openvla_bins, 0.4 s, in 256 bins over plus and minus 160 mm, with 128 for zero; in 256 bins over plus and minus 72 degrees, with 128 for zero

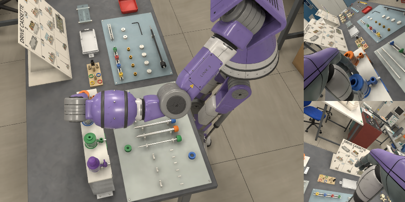R -60 -405 1087, 0 57 82, -99 -9 6, 96, tips 15 -12 123, 21 106 124, 4 106 125, -13 107 122. L -236 51 1163, 0 57 82, 27 79 -55, 33, tips 15 -21 124, 23 -69 125, 7 -69 125, -10 -42 57. Base. Camera 1141, 0 -57 -82

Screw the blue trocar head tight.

128 128 128 128 128 128 255 128 128 128 128 128 128 128 128 128 128 128 128 128 128 128 128 146 153 49 128 128 128 128 128 128 128 128 128 128 128 128 128 128 128
